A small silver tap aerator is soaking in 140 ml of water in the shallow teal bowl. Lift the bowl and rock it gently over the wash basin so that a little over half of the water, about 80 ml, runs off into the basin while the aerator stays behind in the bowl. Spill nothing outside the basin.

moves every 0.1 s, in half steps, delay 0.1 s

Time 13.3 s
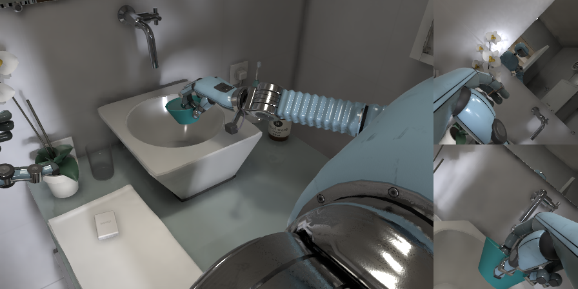C537 R488622459477594526429465562000t519580626i524597624m506594621r491563572l480561563e593584391 L434575355568506573572513432108t516477626i525345627m507345627r489344622l472344603e482613253

R499496502489500488500
R499496502489500488500
R499496502489500488500
R499494502491500489500
R500494500491500492500
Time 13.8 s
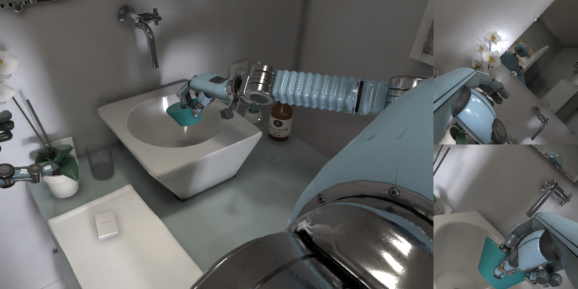C537 R489622459487598517427479564000t519580626i524597624m506594621r491563572l480561563e591577395 L434575355568506573572513432108t516477626i525345627m507345627r489344622l472344603e482613253

R500496500493500493500
R500496500494500494500
R499496502496500495500
R499498502498500496500
R500498500498500499500
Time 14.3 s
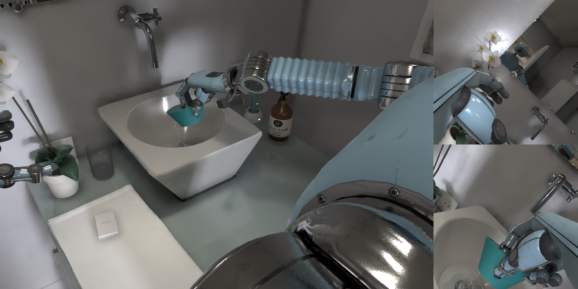C537 R489622459494599511425489566000t519580626i524597624m506594621r491563572l480561563e588571398 L434575355568506573572513432108t516477626i525345627m507345627r489344622l472344603e482613253

hold
R500498500500500500500
hold
hold
R501498498
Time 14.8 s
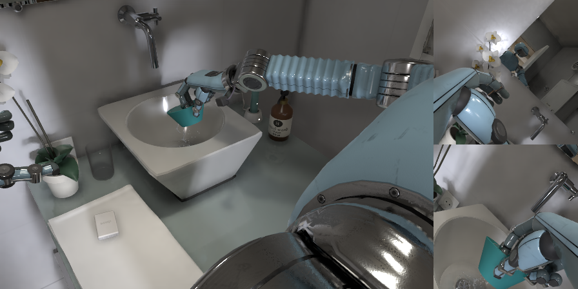C537 R489622459495599510425490566000t519580626i524597624m506594621r491563572l480561563e587571398 L434575355568506573572513432108t516477626i525345627m507345627r489344622l472344603e482613253

hold
hold
hold
R501498498502500501500
R501498498503500502500
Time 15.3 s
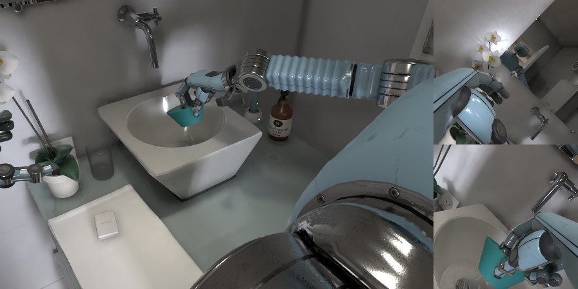C537 R489622459495599510425490566000t519580626i524597624m506594621r491563572l480561563e588571398 L434575355568506573572513432108t516477626i525345627m507345627r489344622l472344603e482613253

R501500498507500507500
R502500497509500511500
R505502496513500513500
R503500495516500516500
R503502495517500518500
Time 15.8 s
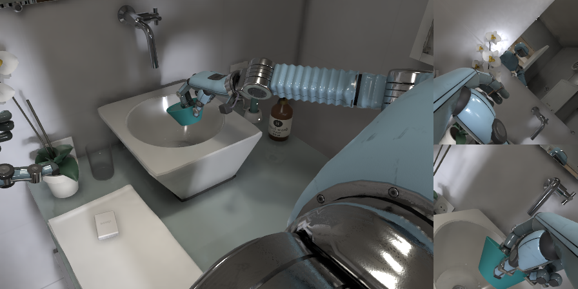C537 R489622459486597518427478564000t519580626i524597624m506594621r491563572l480561563e592578394 L434575355568506573572513432108t516477626i525345627m507345627r489344622l472344603e482613253

R502502497517500518500
R504504498518500520500
R502504497518500520500
R502504497517500518500
R501502498517500518500
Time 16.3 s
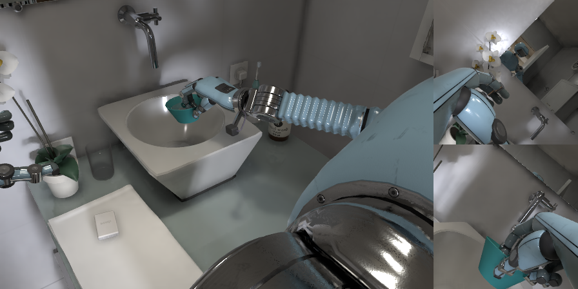C537 R489622459471591531432458560000t519580626i524597624m506594621r491563572l480561563e594590386 L434575355568506573572513432108t516477626i525345627m507345627r489344622l472344603e482613253

R501502498514500515500
R503502499512500511500
R500500500509500508500
R501502498504502505500
hold
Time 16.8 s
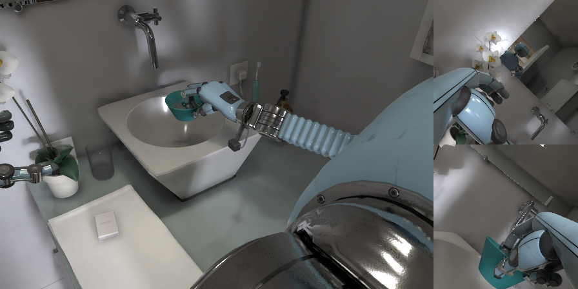C537 R488623459461582541437443554000t519580626i524597624m506594621r491563572l480561563e590600376 L434575355568506573572513432108t516477626i525345627m507345627r489344622l472344603e482613253

R501500498502500501500
hold
hold
R500498500
hold
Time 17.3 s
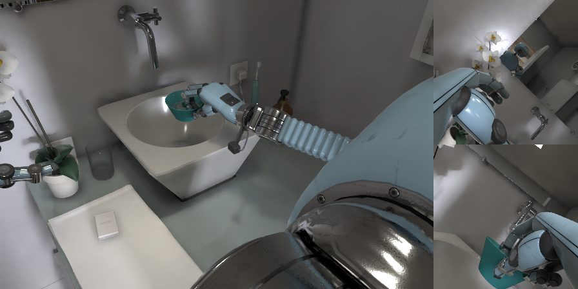C537 R488623459460581542438442553000t519580626i524597624m506594621r491563572l480561563e590601375 L434575355568506573572513432108t516477626i525345627m507345627r489344622l472344603e482613253

hold
hold
hold
hold
hold
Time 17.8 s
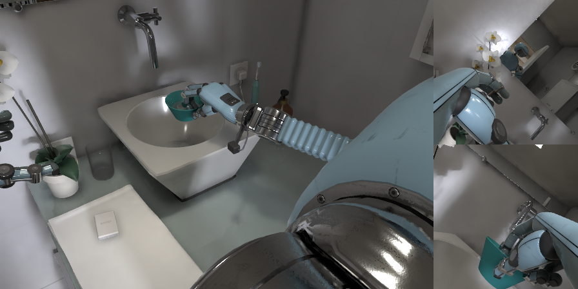C537 R488623459460581542438442553000t519580626i524597624m506594621r491563572l480561563e590601375 L434575355568506573572513432108t516477626i525345627m507345627r489344622l472344603e482613253

hold
hold
hold
hold
hold
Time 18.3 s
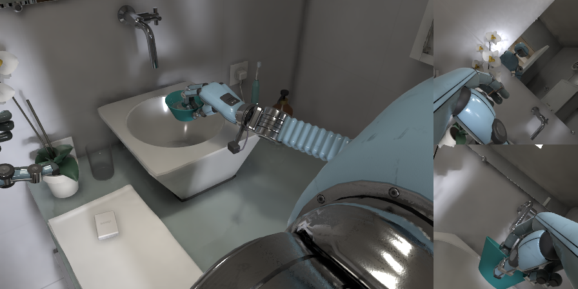C537 R488623459460581542438442553000t519580626i524597624m506594621r491563572l480561563e590601375 L434575355568506573572513432108t516477626i525345627m507345627r489344622l472344603e482613253

hold
hold
hold
hold
hold
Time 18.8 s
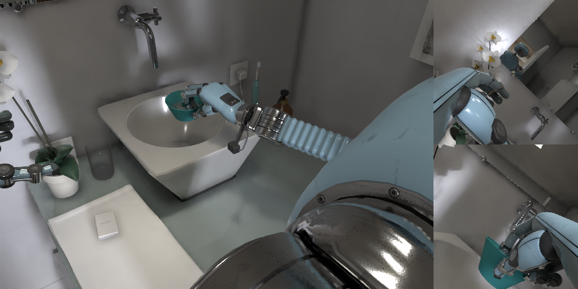C537 R488623459460581542438442553000t519580626i524597624m506594621r491563572l480561563e590601375 L434575355568506573572513432108t516477626i525345627m507345627r489344622l472344603e482613253

hold
hold
hold
hold
hold
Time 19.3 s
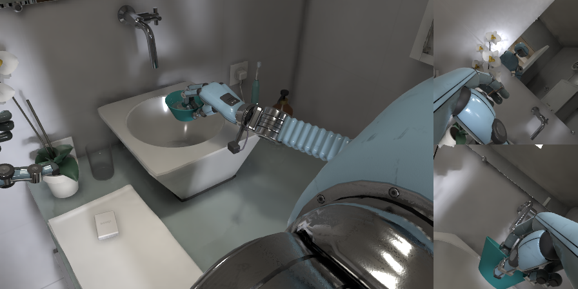C537 R488623459460581542438442553000t519580626i524597624m506594621r491563572l480561563e590601375 L434575355568506573572513432108t516477626i525345627m507345627r489344622l472344603e482613253

hold
hold
hold
R500498500498500499500
R500496500497500498500
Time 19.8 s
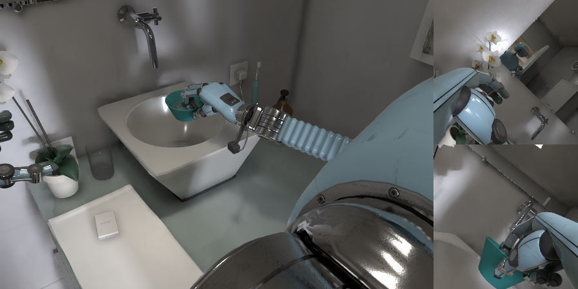C537 R488623459460581542438442553000t519580626i524597624m506594621r491563572l480561563e590601375 L434575355568506573572513432108t516477626i525345627m507345627r489344622l472344603e482613253

R500494500496500495500
R498494499494500494500
R498494499491498492500
R500496500487498487500
R499494502487500484500e514442551
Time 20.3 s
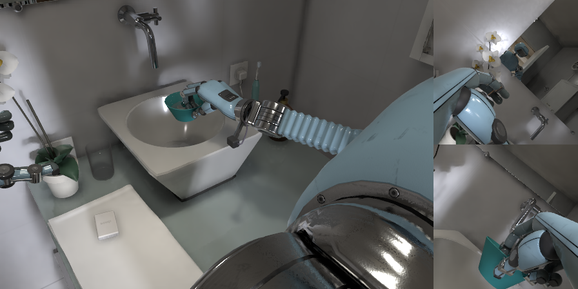C537 R488622459464586537435449556000t519580626i524597624m506594621r491563572l480561563e592597380 L434575355568506573572513432108t516477626i525345627m507345627r489344622l472344603e482613253

R499496502485500483500
R499494502485500483500
R499494502483500482500
R499494502483498482500
R499494502483498482500
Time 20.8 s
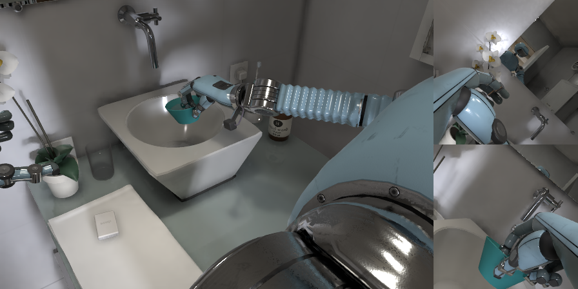C537 R488622459481595523428470563000t519580626i524597624m506594621r491563572l480561563e593578395 L434575355568506573572513432108t516477626i525345627m507345627r489344622l472344603e482613253

R498494503482500483500
R498494503484500484500
R496494502487500484500
R496494502487500487500
R497496501491500489500
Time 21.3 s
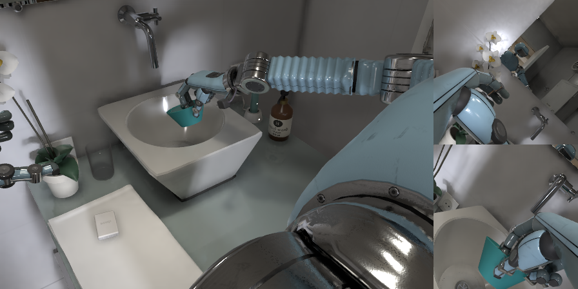C537 R489622459495599510425489565000t519580626i524597624m506594621r491563572l480561563e588567400 L434575355568506573572513432108t516477626i525345627m507345627r489344622l472344603e482613253

R497498501494500491500
R497496501496500495500
R500498500497500498500
R500496500498500499500
hold
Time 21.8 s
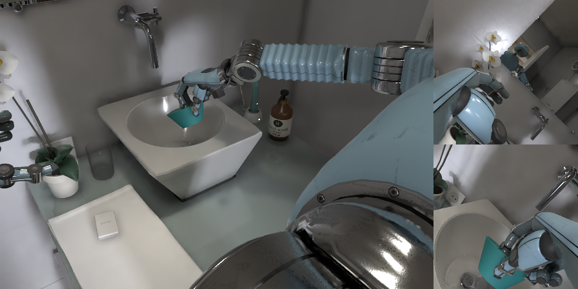C537 R488622459502600503424499566000t519580626i524597624m506594621r491563572l480561563e584563401 L434575355568506573572513432108t516477626i525345627m507345627r489344622l472344603e482613253

hold
hold
hold
hold
hold
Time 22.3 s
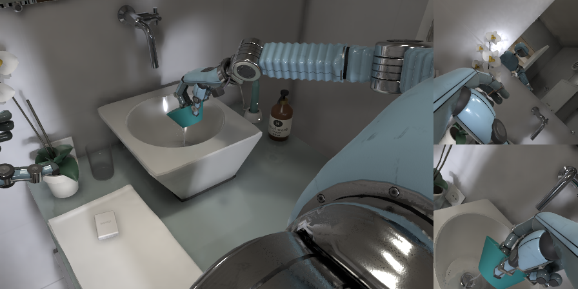C537 R488621459502600503425499566000t520581626i524597624m506594621r491563572l480561563e583563401 L434575355568506573572513432108t516477626i525345627m507345627r489344622l472344603e482613253

hold
R501500498502500501500
R501500498504500505500
R503500499509500508500
R505500496511500512500
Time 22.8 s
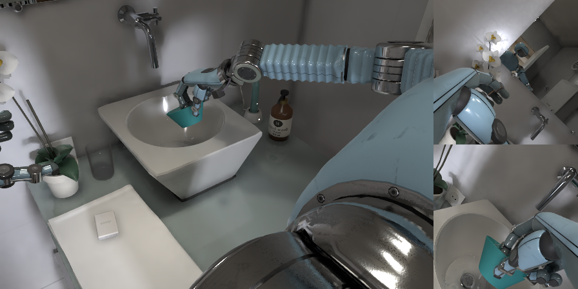C537 R488622459500600505425496566000t520581626i524596624m506594621r491563572l480561563e585565401 L434575355568506573572513432108t516477626i525345627m507345627r489344622l472344603e482613253

R505500496513500516500
R505500496517500518500
R503502495518500520500
R503502495521500522500
R503504495521500522500
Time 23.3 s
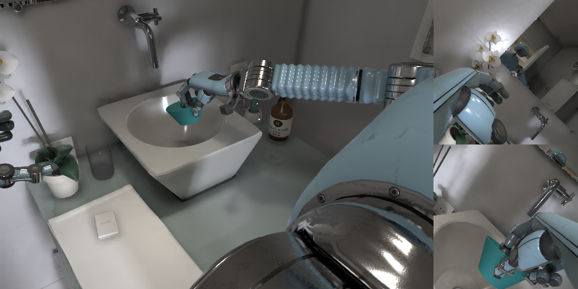C537 R488622459484597520427475563000t520581626i524596624m506594621r491563572l480561563e593577395 L434575355568506573572513432108t516477626i525345627m507345627r489344622l472344603e482613253

R505504496520500523500
R504504498519500522500
R504506498518500520500
R501504498518500517500
R501504498514502515500
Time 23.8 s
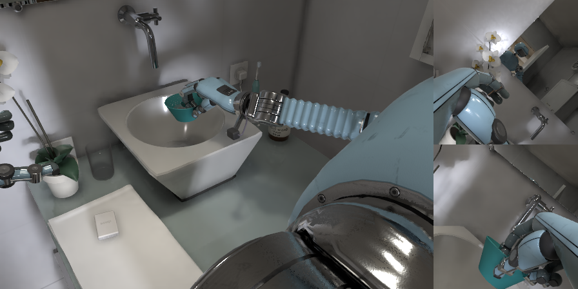C537 R488622459467588534433453557000t520581626i524596624m506594621r491563572l480561563e594592385 L434575355568506573572513432108t516477626i525345627m507345627r489344622l472344603e482613253

R501502498510502510500
R501502498506500506500
R500500500
hold
hold
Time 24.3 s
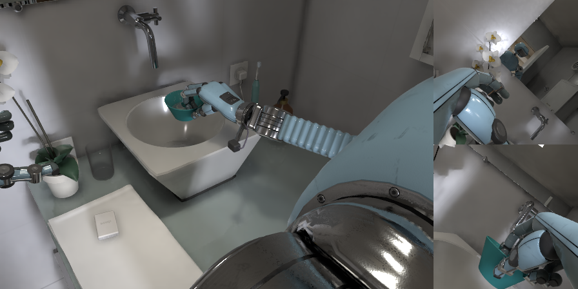C537 R488623459460582541438443554000t520581626i524596624m506594621r491563572l480561563e591599377 L434575355568506573572513432108t516477626i525345627m507345627r489344622l472344603e482613253

hold
hold
hold
hold
hold
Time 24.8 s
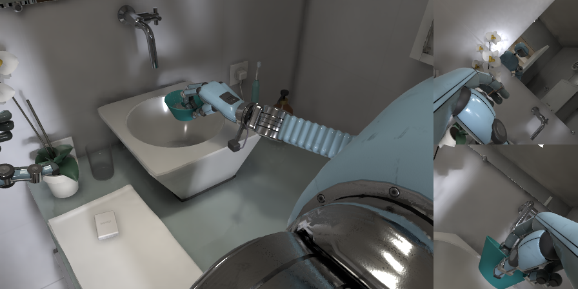C537 R488623459460582541438443554000t520581626i524597624m506594621r491563572l480561563e591599377 L434575355568506573572513432108t516477626i525345627m507345627r489344622l472344603e482613253

hold
R501498498
R502498494
R503498488
R507496478499500497500
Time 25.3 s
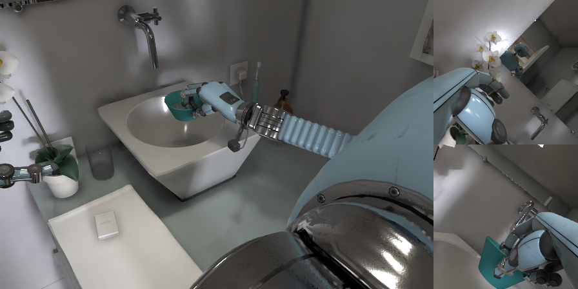C537 R488623458460582541438443554000t520581626i524597624m506594621r491563572l480561563e591600376 L434575355568506573572513432108t516477626i525345627m507345627r489344622l472344603e482613253

R511494469
R513494456e533508486
R515496445500500500500e536512479
R519496433e539518468
R521496422e541522458
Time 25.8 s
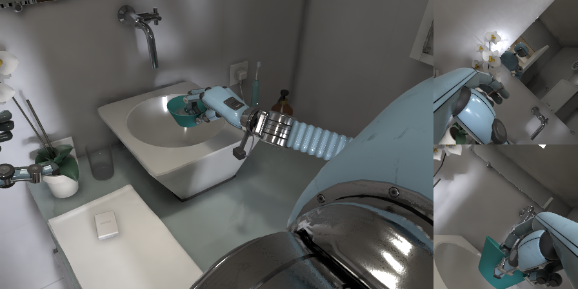C537 R492622447462583540437444554000t520581626i524597624m506594621r491563572l480561563e601603371 L434575355568506573572513432108t516477626i525345627m507345627r489344622l472344603e482613253

R524494415e543524452
R526494409e543524444
R526496404500498500500e542524439
R526500404
R526504404
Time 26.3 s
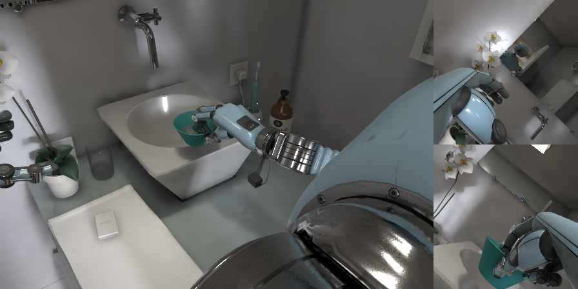C537 R499620423462583540437444554000t520581626i524597624m506594621r491563572l480561563e612609356 L434575355568506573572513432108t516477626i525345627m507345627r489344622l472344603e482613253

R525508406
R526522409
R523540416500498500500
R517564439
R510582463
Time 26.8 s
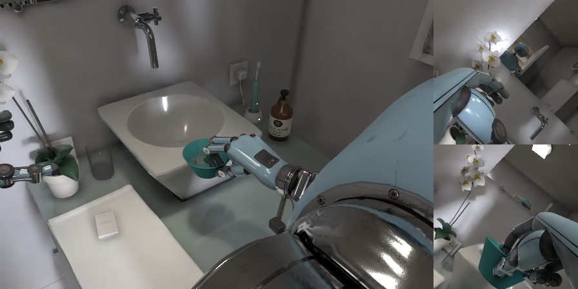C537 R505627399461583540436444553000t520581626i524596624m506594621r491563572l480561563e617614330 L434575355568506573572513432108t516477626i525345627m507345627r489344622l472344603e482613253

R503592485
R500592500
R499588509
R498580511
R498572511
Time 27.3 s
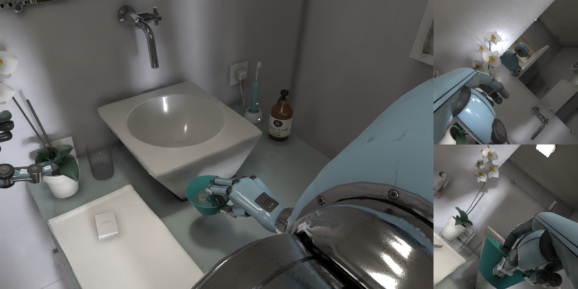C537 R506651398461583540436444553000t520581626i524597624m506594621r491563572l480561563e602618313 L434575355568506573572513432108t516477626i525345627m507345627r489344622l472344603e482613253

R498564511
R498556511
R498548511
R499542509e478502519
R498536506
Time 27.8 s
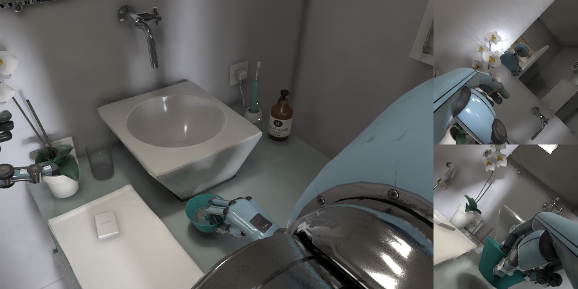C537 R505666400461583540436444553000t520581626i524597624m506594621r491563572l480561563e590619311 L434575355568506573572513432108t516477626i525345627m507345627r489344622l472344603e482613253

R500530507
R498520506
R501514503e503502514
R499508502e508502513
Re503502507
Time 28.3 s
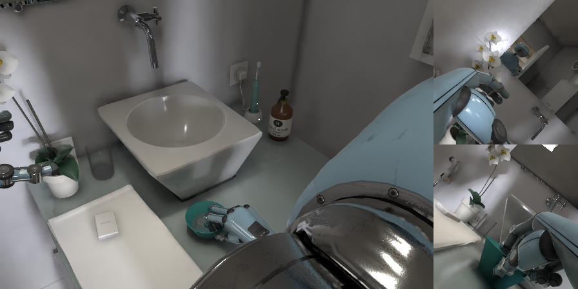C537 R504674402461583540436444553000t520581626i524597624m506594621r491563572l480561563e587619316 L434575355568506573572513432108t516477626i525345627m507345627r489344622l472344603e482613253

hold
hold
hold
hold
hold
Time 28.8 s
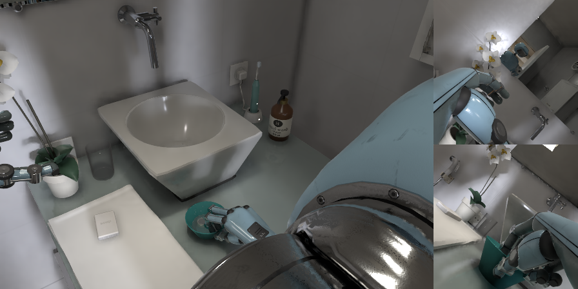C537 R505674402461583540436444553000t520581626i524597624m506594621r491563572l480561563e588619317 L434575355568506573572513432108t516477626i525345627m507345627r489344622l472344603e482613253

Rt501512495i499493497m500494497
Rt500503499i500498499m500498499
Rt500498500i500501500m500501500l500499500
Rt500497500i500503500m500503500l500499500
R500502500t500493500i500507501m500507501l501500500
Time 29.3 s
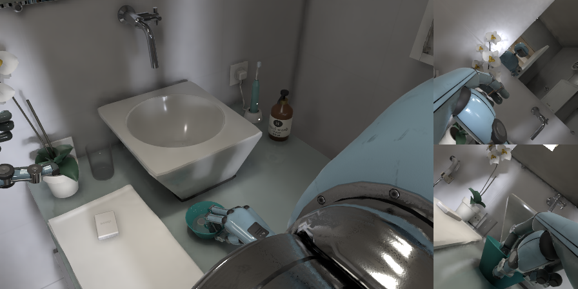C537 R505674402461583540436444553001t520579627i524598624m506595621r491563572l479560563e588619316 L434575355568506573572513432108t516477626i525345627m507345627r489344622l472344603e482613253

Rt499484502i501523502m500522504l501501500
Rt497473501i501529503m500528505
Rt498482502i501519502m501522504
Rt497484499
Rt499495499i501500500m501504500
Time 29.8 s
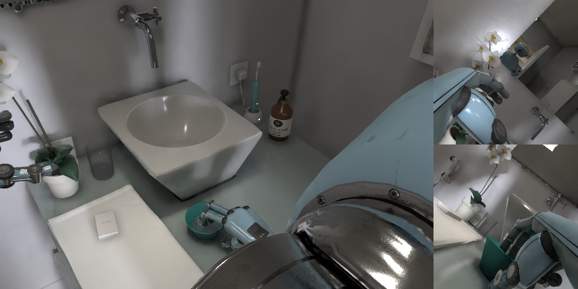C537 R504674402461583540436444553053t518555628i525627627m506623627r491563572l480561563e587619317 L434575355568506573572513432108t516477626i525345627m507345627r489344622l472344603e482613253

Rt499496497i501500500
Rt500501497m500501500
Rt500501498
Rt500498499
R500498500t499495500
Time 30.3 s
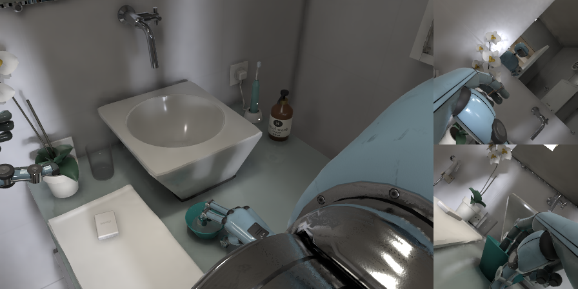C537 R505674402461583540436445553054t517556628i526627627m507627627r491563572l480561563e587619317 L434575355568506573572513432108t516477626i525345627m507345627r489344622l472344603e482613253

hold
hold
R504496498t500498500
R505490496t500498500
R507480493
